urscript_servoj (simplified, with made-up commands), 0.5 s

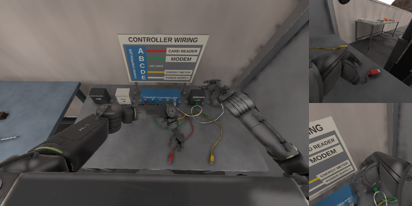R joints 4 52 -14 131 15 -56 113, 520 -238 265, 59 61 -53, 72 -69 0, 18, tips 13 18 105, 12 61 105, 5 36 62, -9 34 55, -18 32 50. L joints 54 0 -98 64 117 -73 -47, 265 -106 45, -63 28 -73, 41 91 0, 22, tips 13 -15 104, 13 -63 106, 5 -36 62, -8 -34 56, -18 -33 50. Torso joints 825. Base. Camera 125 -2 665, 57 1 -82, 2 -100 0
right: servoj([0.0707, 0.9158, -0.2400, 2.2824, 0.2537, -0.9743, 1.9732])
right: rq_move(199)
right: set_thumb([0.013, 0.018, 0.105])
right: set_index([0.012, 0.061, 0.105])
right: set_middle([0.005, 0.036, 0.062])
right: set_ring([-0.009, 0.034, 0.055])
right: set_little([-0.018, 0.032, 0.050])
left: servoj([0.9469, -0.0083, -1.7094, 1.1104, 2.0429, -1.2765, -0.8157])
left: rq_move(185)
left: set_thumb([0.013, -0.015, 0.104])
left: set_index([0.013, -0.063, 0.106])
left: set_middle([0.005, -0.036, 0.062])
left: set_ring([-0.008, -0.034, 0.056])
left: set_little([-0.018, -0.033, 0.050])
set_torso([0.825])
set_base([0.000, 0.000, 0.0000])

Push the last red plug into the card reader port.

right: servoj([0.0715, 0.9166, -0.2395, 2.2825, 0.2560, -0.9741, 1.9730])
right: set_ring([-0.009, 0.033, 0.055])
right: set_little([-0.017, 0.033, 0.049])
left: servoj([0.9490, -0.0207, -1.7235, 1.1016, 2.0458, -1.2672, -0.8191])
left: rq_move(186)
left: set_thumb([0.012, -0.015, 0.105])
left: set_index([0.012, -0.064, 0.105])
left: set_middle([0.006, -0.036, 0.062])
left: set_ring([-0.008, -0.033, 0.055])
